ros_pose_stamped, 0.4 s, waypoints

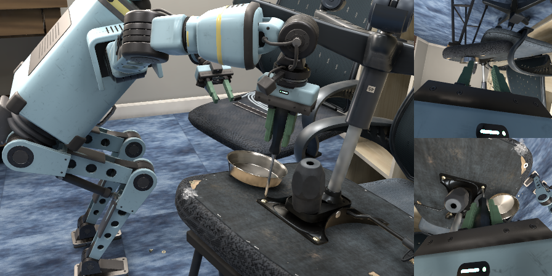R 363 -726 816, -9 6 -99, -73 68 10, 26. L 419 -227 706, 4 -87 -50, 100 5 0, 40. Camera -22 -1484 1227, 27 86 -44, 96 -29 1
right_pose: {position: {x: 0.3627, y: -0.7262, z: 0.8159}, orientation: {x: 0.398, y: -0.916, z: -0.043, w: 0.030}}
right_gripper: {position: 0.0256}
left_pose: {position: {x: 0.4192, y: -0.2265, z: 0.7063}, orientation: {x: 0.596, y: 0.627, z: -0.345, w: 0.363}}
left_gripper: {position: 0.0403}

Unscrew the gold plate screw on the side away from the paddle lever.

right_pose: {position: {x: 0.3613, y: -0.7238, z: 0.8159}, orientation: {x: -0.054, y: -0.997, z: -0.026, w: 0.046}}
right_gripper: {position: 0.0000}
left_pose: {position: {x: 0.4189, y: -0.2276, z: 0.7060}, orientation: {x: 0.594, y: 0.628, z: -0.344, w: 0.367}}
